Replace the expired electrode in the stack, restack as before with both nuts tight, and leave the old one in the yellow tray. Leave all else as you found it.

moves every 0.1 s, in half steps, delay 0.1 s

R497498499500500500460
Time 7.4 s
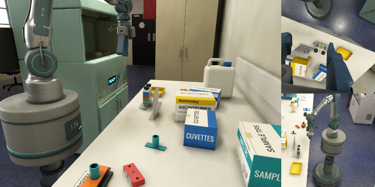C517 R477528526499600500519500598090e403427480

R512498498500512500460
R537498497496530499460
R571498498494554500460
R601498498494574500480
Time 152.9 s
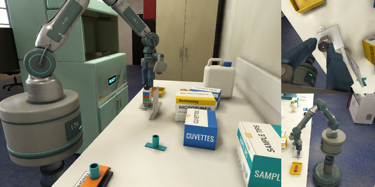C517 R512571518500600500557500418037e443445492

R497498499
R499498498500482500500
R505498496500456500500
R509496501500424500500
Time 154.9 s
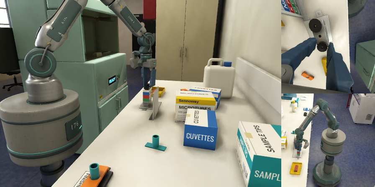C517 R506570523500600500422500563035e440444494

R493498481498372501500
R497496480500372500500
R501496478500372500500
R504496482500374500500
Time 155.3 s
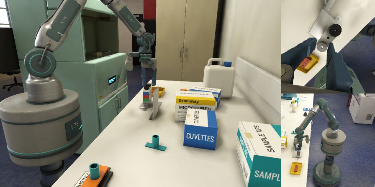C517 R506570520500600500402500480035e440443493

R509498482498374501500
R512498485498372501500
R513498489499372498500
R513498493499386498500
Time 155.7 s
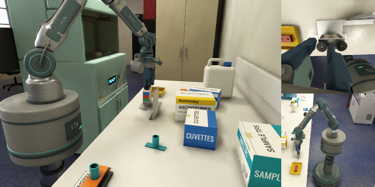C517 R508571517499600500453500411035e441443491

R511496500499408498484
R507496502500442500500
R501498502500474500500
R497498499500494500500
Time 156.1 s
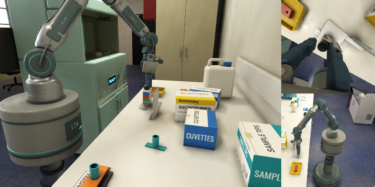C517 R510571517500600500508500400029e442444491

hold
hold
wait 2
R494498496500528500500
R490498495500558500500
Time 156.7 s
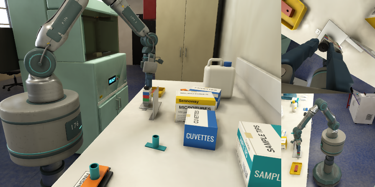C517 R510571517500600500508500400028e442444491

R487498498500592500500
R484498502502614499500
R482498504502626499500
R486498507502630499500
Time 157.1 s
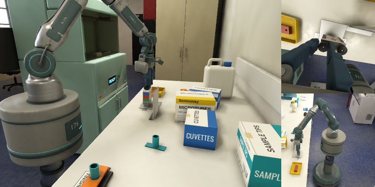C517 R508571518500600500455500411028e441444492

R486498509502630499500
R491498512502630499500
R494498513502630499500
R498498513502630499500
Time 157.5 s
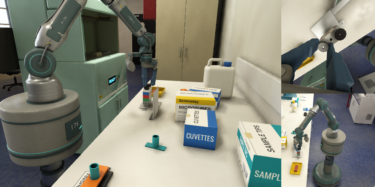C517 R506571520500600499403500478028e440443493

R502498512502630499500
R504498511502628499500
R508498510502628499500
R511498507501626497500
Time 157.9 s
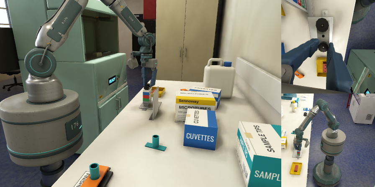C517 R507571523499600499421500561028e441444494

R510498503501616497500
R511496500501602497500
R508496497501580497500
R505496496501564497500
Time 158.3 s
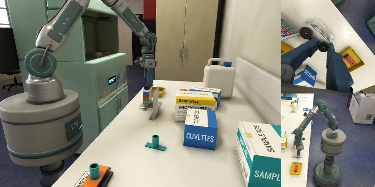C517 R509571524499600500489500599028e443445495

R505496496501554497500
R504498494502552499500
R504498494500550500500
R504498494500550500500
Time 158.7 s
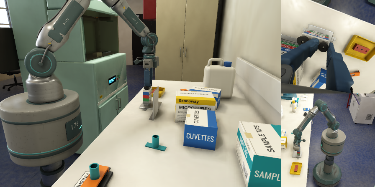C517 R511571524500600500530500595028e443446495

R504498494500550500500
R504498492499550498500
R504498492499550498500
R502498493500548500500
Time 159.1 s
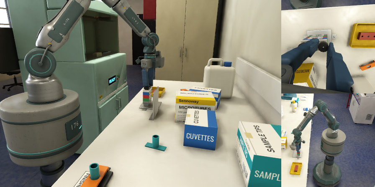C517 R512571524500600500561500579028e444446495

R500498494500532500500
hold
hold
R499498496499502498500
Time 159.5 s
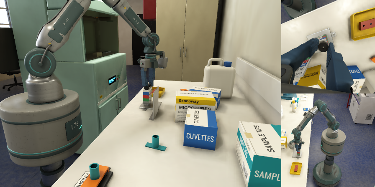C517 R513571523500600500577500564028e444446494

hold
hold
hold
R497498499500500500500
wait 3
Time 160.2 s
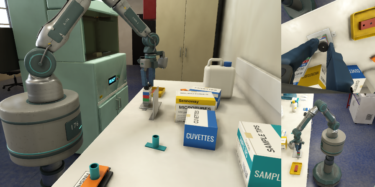C517 R513571523500600500577500563028e444446494

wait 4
R497498499500500500510
R497498499500500500509
hold
hold
R497496499
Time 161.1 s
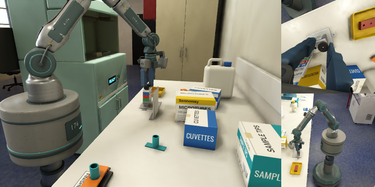C517 R513571523500600500577500563037e444447494

R499492498
R502486499
R502470499
R497450499499492498540
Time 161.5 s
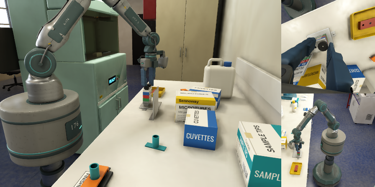C517 R513569523500600500577500563037e444446494

R484422497501460496540
R465406491501426491540
R432410475502400480531
R402428456499392468500
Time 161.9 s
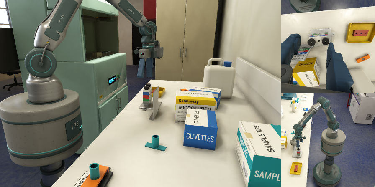C517 R509554523504600501552497585077e435440491

R383448444497392461500
R386460443492400458500
R411474453491424467500
R442482468492450477500
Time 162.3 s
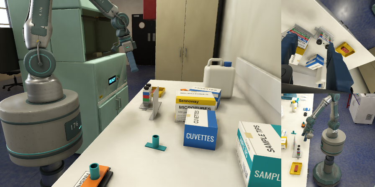C517 R487545513528595510481495598080e404427477

R473492484495476491500
hold
hold
hold
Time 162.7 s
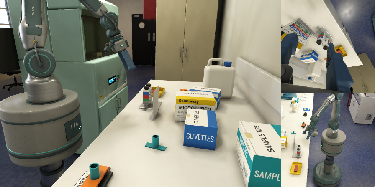C517 R482543510533594512466500594080e392425472

R496498499500500500500
hold
hold
hold
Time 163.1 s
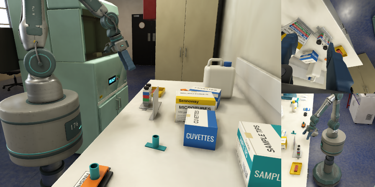C517 R482544510532594512466500594080e392425472

hold
hold
hold
hold
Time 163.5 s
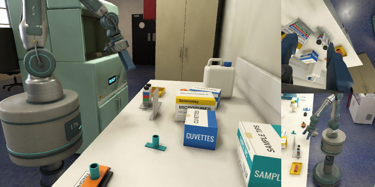C517 R482544510532594512466500594080e392425472

hold
hold
hold
hold
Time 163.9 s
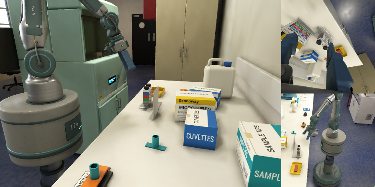C517 R482544510532594512466500594080e392425472

done
